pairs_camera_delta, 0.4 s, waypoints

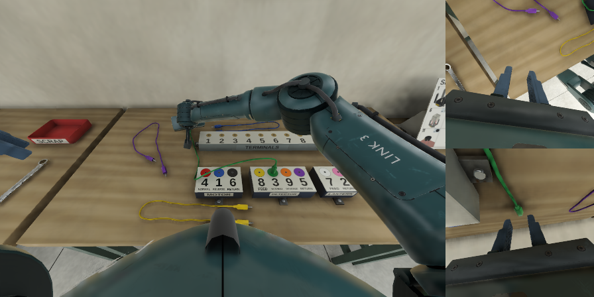R -145 -96 635, -21 1 98, -96 20 -21, 29. L -421 0 306, 22 48 85, 74 48 -46, 30. Base. Head 0 46. Camera 428, 0 -70 -72

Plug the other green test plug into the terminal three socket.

R: position x=-3 y=+11 z=+25 rotation rx=+0.2 ry=-0.8 rz=-0.3 | L: position x=+0 y=+0 z=+0 | base forward=+0 left=+0 turn_left=+0.0 | head pan=+0.1 tilt=-0.1
